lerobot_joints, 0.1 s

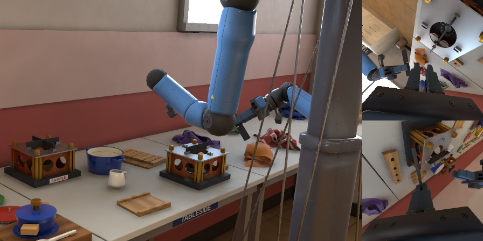R joints 6 -11 113 53 -82 -28, 435 -73 208, 33 76 -56, -53 64 56, 3. L joints 12 0 110 53 -110 -44, 424 121 227, 3 -76 -65, 78 42 -46, 17. Torso joints 781. Base. Camera -1047 978 613, 86 -46 -23, -46 -89 7
{"right_j1.pos": 5.7, "right_j2.pos": -11.5, "right_j3.pos": 113.4, "right_j4.pos": 52.9, "right_j5.pos": -82.3, "right_j6.pos": -27.8, "right_grip.pos": 3, "left_j1.pos": 12.4, "left_j2.pos": -0.4, "left_j3.pos": 109.9, "left_j4.pos": 52.6, "left_j5.pos": -110.1, "left_j6.pos": -44.3, "left_grip.pos": 18, "t1.pos": 781.3, "forward.pos": 0.0, "left.pos": 0.0, "turn_left.pos": 0.0}

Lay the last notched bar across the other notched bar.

{"right_j1.pos": -1.4, "right_j2.pos": -9.8, "right_j3.pos": 115.7, "right_j4.pos": 42.2, "right_j5.pos": -83.5, "right_j6.pos": -18.8, "right_grip.pos": 0, "left_j1.pos": 17.0, "left_j2.pos": -2.2, "left_j3.pos": 116.1, "left_j4.pos": 45.5, "left_j5.pos": -112.0, "left_j6.pos": -45.4, "left_grip.pos": 18, "t1.pos": 781.3, "forward.pos": -0.1, "left.pos": 0.0, "turn_left.pos": 0.0}
